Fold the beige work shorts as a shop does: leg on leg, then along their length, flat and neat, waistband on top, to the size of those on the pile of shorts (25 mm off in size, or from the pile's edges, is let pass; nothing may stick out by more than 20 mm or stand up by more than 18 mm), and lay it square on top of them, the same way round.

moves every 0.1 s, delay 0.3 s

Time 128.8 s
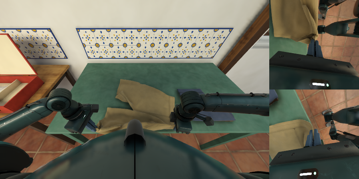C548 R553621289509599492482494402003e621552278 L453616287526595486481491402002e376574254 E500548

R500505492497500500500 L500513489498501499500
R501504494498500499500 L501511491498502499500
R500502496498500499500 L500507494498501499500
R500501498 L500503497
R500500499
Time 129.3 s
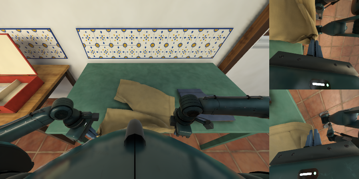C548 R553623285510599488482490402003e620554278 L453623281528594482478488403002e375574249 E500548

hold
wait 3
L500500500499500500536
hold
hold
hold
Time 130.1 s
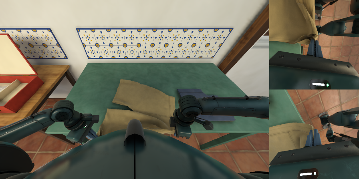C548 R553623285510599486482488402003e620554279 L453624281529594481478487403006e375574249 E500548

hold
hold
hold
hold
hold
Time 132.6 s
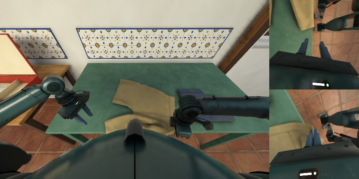C548 R553623285510599486482488402003e620554279 L443609299529594480478486403038e375570257 E500548

hold
hold
hold
hold
hold
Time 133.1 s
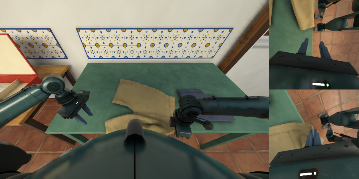C548 R553623285510599486482488402003e620554279 L443609299529594480478486403038e375570257 E500548

hold
R499500501 B499499500
R498500502 B498498500
R497500504 B496497500
R496500506 B494496500
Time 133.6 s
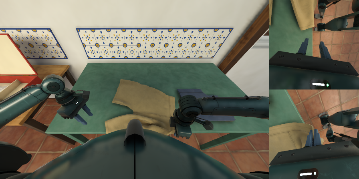C548 R553623285510599486482488402003e620554279 L443609299529594480478486403038e375570257 E500548

R494500507 B493494500
R493499507 B492493500
R493500509 B491492500
R491500510 B490492500
R490499511 B489491500
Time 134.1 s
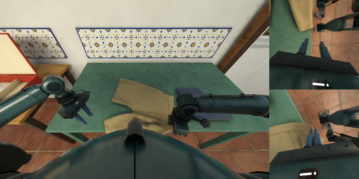C548 R551624288510599486482488402003e618555281 L443609299529594480478486403038e376570256 E500548

R490499512 B488490500
R491500512 B487490500
R490500512500500501500 B487490500
R489500512 B487490500
R489500512 B488489500
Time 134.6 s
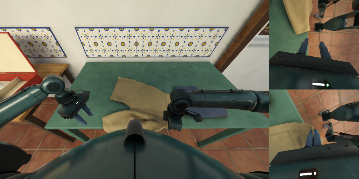C548 R546623293510599486482488402003e613556286 L443609299529594480478486403038e376570256 E500548

R490500512 B488489500
R491499512 B488490500
R491499511 B488491500
R492500510 B490492500
R493500509 B491493500
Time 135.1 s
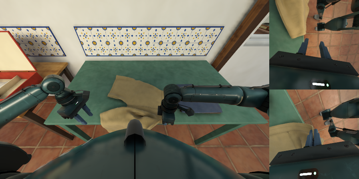C548 R540623301509599487482488402003e607557292 L443609299528594480478486403038e375570257 E500548

R494500508 B492493500
R494500506 B493494500
R495500505 B495495500
R497500504 B496497500
R498500503
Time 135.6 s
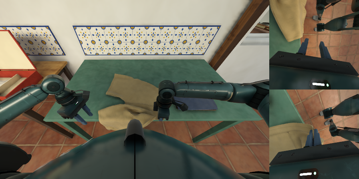C548 R537623305510599486482488402003e604557295 L443609299529594480478486403038e376570256 E500548

hold
hold
R500500500
hold
hold
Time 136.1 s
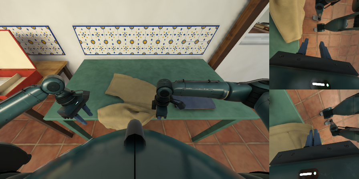C548 R536624306509599487482489402003e603557296 L443609299529594480478486403038e375570257 E500548

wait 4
L501501500500502499500
L503501500500504497500
L504502499501505496500
L505503499501506495500
L506503498501508494500
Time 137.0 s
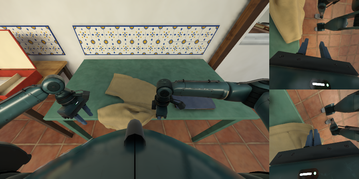C548 R536624306509599487482488402003e603557296 L444610299530593479474487404038e375570257 E500548

L508504499501510493500e503508498
L509504499502511491500e504509497
L510505499503512490500e503509496
L510505498504513489500e503509496
L511505498505514487500e504510495
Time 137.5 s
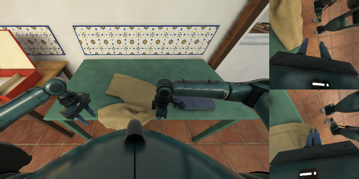C548 R536624306509599487482488402003e603557296 L448612298538590476459493409038e377573256 E500548

L512506498505514486500
L513507498506515485500
L513506499508515484500
L513506499510515483500e507513492
L513506499511515482500
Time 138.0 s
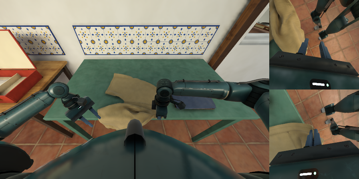C548 R536623306509599487482489402003e603557296 L454614297552581472438513422038e379578253 E500548

L513507499512514482500
L513507499513513482500
L513507500515513481500
L512508501517512480500
L510508501519510481500
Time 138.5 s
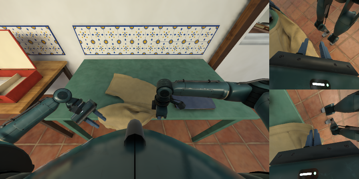C548 R536623306509599487482489402003e603557296 L461618297571565472432552449038e382584249 E500548

L509509501520508481500
L508509501521507482500
L507510502522505483500
L505511502524503484500
L504512502524501486500e509509481
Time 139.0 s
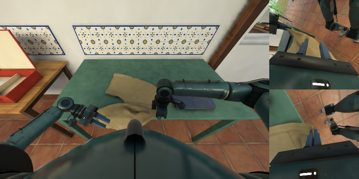C548 R536623306509599487482488402003e603557296 L466622298585548478448583480038e387591241 E500548

L502513502525500488500e508507482
L500514502525498489500e509506481
L498516501525497491500e510507479
L496517500525496493500e510506479
L494518499525494496500e510505479
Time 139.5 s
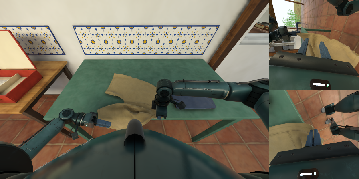C548 R536624306509599487482488402003e603557296 L467628299595530495471594521038e392596231 E500548

L493518499525493498500e509503479
L492520497524493500500e510503479
L490521496523493502500e510502480
L489521494522492504500e510501480
L488521494520492505500e509500480
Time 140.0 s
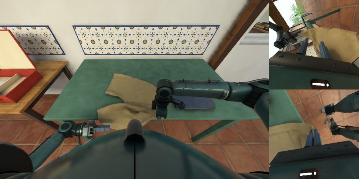C548 R536624306509599487482488402003e603557296 L464638299596520517474578557038e397598220 E500548

L487521492519492507500e509500481
L487521491518493508500e509499482
L487521490516493509500e509498483
L487520489514494510500e508498484
L487519488513494510500e508497484
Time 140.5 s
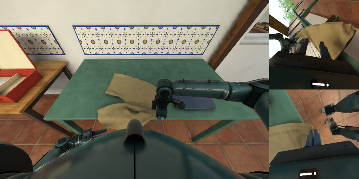C548 R536623306509599487482488402003e603557296 L457650295589519540456547576038e402598210 E500548

L487518488512495510500e507497486
L488517488510496510500e507497487
L489516488509496510500e506497488
L490514488507496509500e505497489
L491512488506497509500e505497490
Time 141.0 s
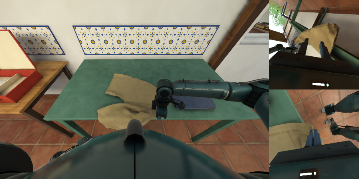C548 R536624306509599487482489402003e603557296 L451659289582524553443523579038e406597202 E500548

L492511490505498508500e505497492
L493509491504498507500e504498494
L494508493503498505500e502498495
L496506494503499504500
L497503496502500503500
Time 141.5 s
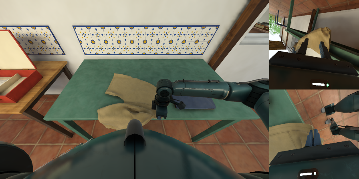C548 R536624306509599487482489402003e603557296 L446666284574529560436505577038e409596197 E500548

L498502498
hold
hold
L499501504498500498503
L498503509497501496509
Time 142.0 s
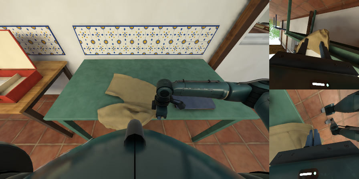C548 R536624306509599487482488402003e603557296 L445667282572531562435500576038e409595196 E500548

L496506515494502494500
L494508519492503492506
L493509521491504491500
L493509521491504490506
L494508521491503490500
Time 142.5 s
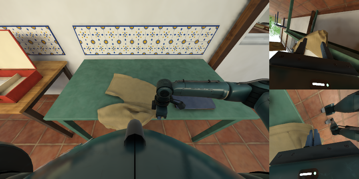C548 R536624306509599487482489402003e603557296 L443670288577529557438512577053e407598204 E500548

L494508521491503491506
L494508521491504492500
L495508521491504492500
L498507522491503492500
L502507522492503492504
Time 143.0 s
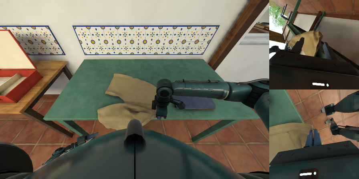C548 R536624306509599487482489402003e603557296 L440674300586523546449536578065e405604224 E500548

L504506523492504493500
L504505522491504494500
L503504517493503496500
L502503510496502498500
L501501504498501499500
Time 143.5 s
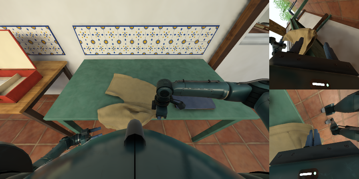C548 R536624306509599487482489402003e603557296 L441677311591518537459553575069e411607249 E500548

hold
hold
hold
L502501501502501501500
L505501501504501502500
L508501502506502503500
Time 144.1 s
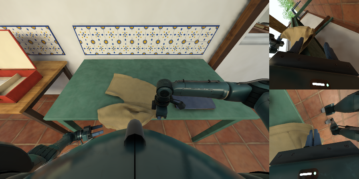C548 R536624306509599487482489402003e603557296 L441678313592517535462557573069e413606258 E500548

L509502501508502504503
L511502502509503504500
L511502501509503504500
L511501502509503504500
L511502502508502504500
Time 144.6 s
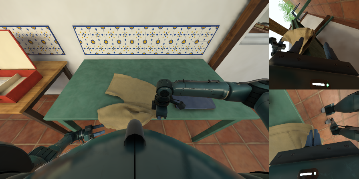C548 R536624306509599487482488402003e603557296 L445678314592518534461547579072e414607257 E500548

L513502502507502503500
L514502501506502502500
L515501501505503502500
L516501501504503501500
L516501501503502500500
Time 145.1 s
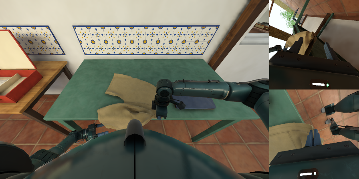C548 R536624306509599487482488402003e603557296 L451679315593519533463532587072e416608255 E500548

L516501501502502500500
L512500501502502500500
L507500500
L503500500
hold
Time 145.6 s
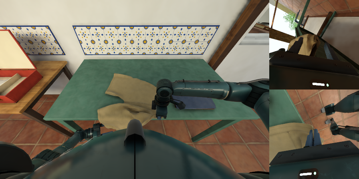C548 R536624306509599487482488402003e603557296 L460679315594518530466526590072e420609255 E500548

hold
hold
L501501500500500500490
L502501501500500500479
L503500501
L502500501500500500483
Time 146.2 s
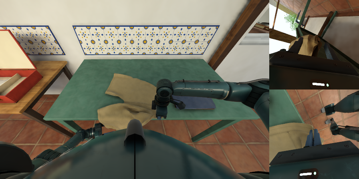C548 R536624306509599487482489402003e603557296 L461680316594518530466526591063e420609255 E500548

L502501500
L502501501
hold
hold
hold
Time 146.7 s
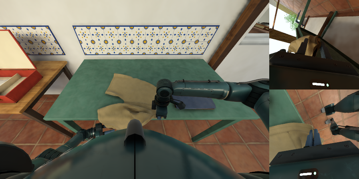C548 R536624306509599487482488402003e603557296 L462680316594518530466526591041e421609256 E500548

L500499500500500500490
hold
hold
hold
hold
hold
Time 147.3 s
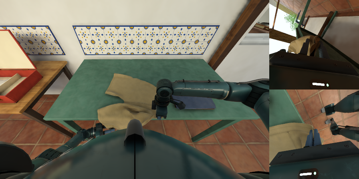C548 R536624306509599487482488402003e603557296 L462680316594518530466526591031e421609256 E500548

L500500500500500500490
hold
L500500500500500500493
L500500500500500500490
hold
L500500500500500500509
hold
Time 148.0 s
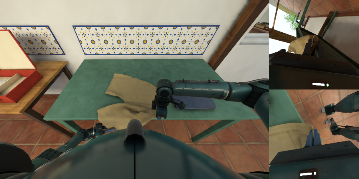C548 R536624306509599487482488402003e603557296 L462680316594518530466526591011e421609256 E500548

hold
L500500500500500500490
hold
hold
hold
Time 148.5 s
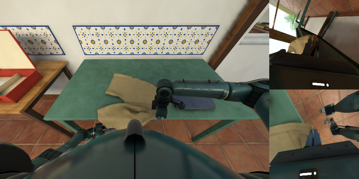C548 R536624306509599487482488402003e603557296 L462680316594518530466526591015e421609256 E500548

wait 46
L500500500500500500495
L500500500500500500495
L500500500500500500495
hold
hold
hold
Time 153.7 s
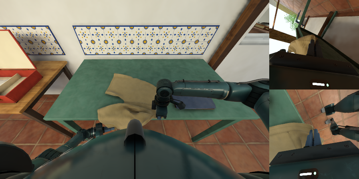C548 R536624306509599487482488402003e603557296 L462680316594518530466526591003e421609256 E500548

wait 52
R501500500 L501500500e497499501
R502500500 L502500500 B500502500
R504500500 L504500500 B500504500
R506500500 L506500500 B500506500
R508500500 L508500500 B500508500
R510500500 L510500500 B500510500
R511500500 L512501500 B500511500
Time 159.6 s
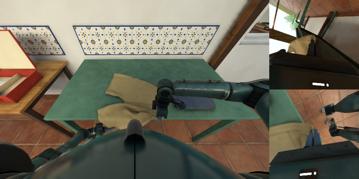C548 R537624306509599487482488402003e604557295 L464680316594518530466526591003e420609255 E500548

R513499500 L513500500 B500513500
R515500500 L514500500 B500514500
R515500500 L515500499 B500515501
R516500500 L516500500 B500516501
R517500500 L516500500 B500516500
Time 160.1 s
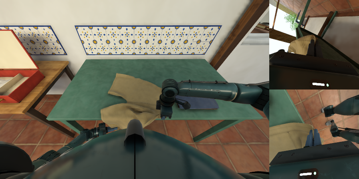C548 R543624306509599487482488402003e608556291 L469680316594518530466526591003e422611253 E500548

R516500500 L516500500 B500516500
R516500500 L517500500 B500516500
R516500500 L517500500 B500516500
R516500500 L516501500 B500516500
R515500500 L514501500 B500515500
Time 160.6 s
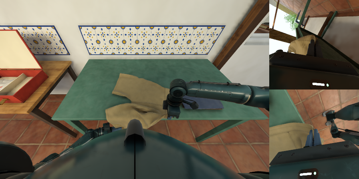C548 R551624306509599486482488402003e614554285 L478680316594518530466526591003e425612251 E500548

R514499500 L513500500 B500513500
R513499500 L512499500 B500512500
R511500500 L511500500 B500511501
R509500500 L509501500 B500509500
R507500500500500499500 L507500500 B500507500
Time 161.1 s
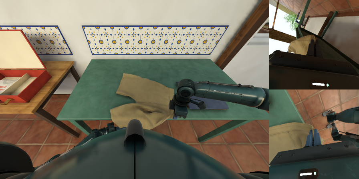C548 R559623306509599486482488402003e619552280 L486680316594518530467526591003e429613251 E500548

R506500500 L505500500 B500505500
L503500499 B500503500
R501500500
hold
hold
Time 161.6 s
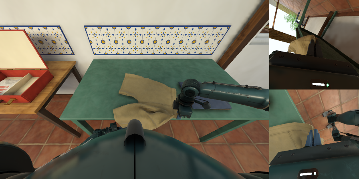C548 R563624306510599486482488402003e621552277 L490680316594518530466526591003e431613251 E500548

hold
L500500500
hold
L498500497
L495499491
L491499484500499499500
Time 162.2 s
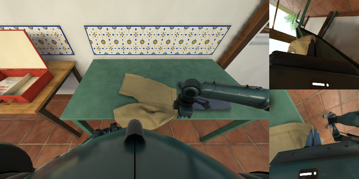C548 R563624306510599486482488402003e621552277 L490680316594518530466526591003e431613250 E500548

L488498478499499499500
L484495476496499500500
L481491477492499501500
L480487480489499502500
L481485482486499503500
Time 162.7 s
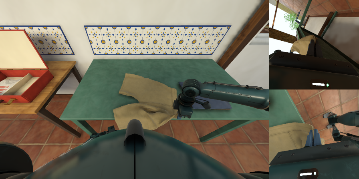C548 R563624306510599486482488402003e621552277 L483678306593519530465530589003e425613240 E500548

L482483485484498503500
L485483489484497503500e467484485
L488483492484496502500e469483490
L490483494484495502500
L491483494484494501500
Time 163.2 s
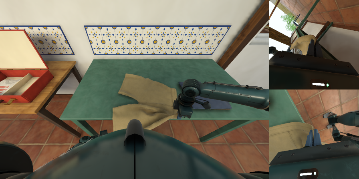C548 R563624306510599486482488402003e621552278 L475671298591531527461548579003e409607227 E500548

L492483495484493501500
L492484495483493501500
L491483496483494501500
L491483495483494501500
L492483494484494502500
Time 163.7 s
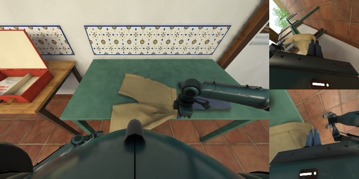C548 R563624306510599486482488402003e621552278 L470662295587542525452567557003e395598224 E500548

L493482495484493501500
L493481496484493501500
L494479498484493501500
L495475500484492500500e480474514
L497472502484491499500e481474514
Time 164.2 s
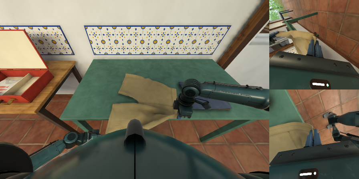C548 R563624306510599486482488402003e621552278 L466653292583551520445578529003e383586227 E500548

L498471503485490499500e484475513
L499471504485490499500
L499470503485490499500
L499470504485490499500
L499469503485490499500
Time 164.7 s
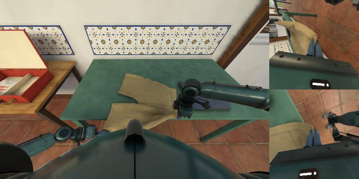C548 R563624306510599486482488402003e621552278 L464639293580557518443582497003e374573234 E500548

R500499501 L500470504485490499500
R501499501501500500500 L500470506486490499500
R502497503503500501500 L501471509486490498500
R503495505506499502500 L501472513487490497500
R504493507508499503500 L502473516487489496500
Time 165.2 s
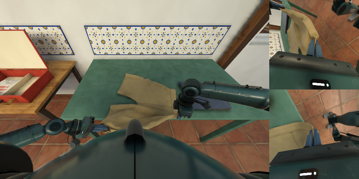C548 R564623307510599487482489402003e621552277 L464621295578561516447576462003e369562239 E500548

R506493509509499503500 L503473518488489496500
R506492510510499503500 L504473520488489496500
R506491510511499503500 L504474521488488495500
R506490510511499503500 L503474522489488495500
R506491510510499503500 L503474521489489496500
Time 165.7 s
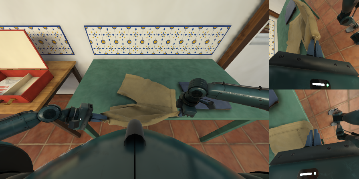C548 R566620310505600501484502401003e625549271 L465609303578560516460568439003e369560243 E500548

R506491510510499503500 L503473520488489496500
R506491509510499503500 L503474520488489496500
R505492508509499502500 L503478517491490496500
R503495505507499501500 L502485512494493497500
R502497503 L500491507496496498500
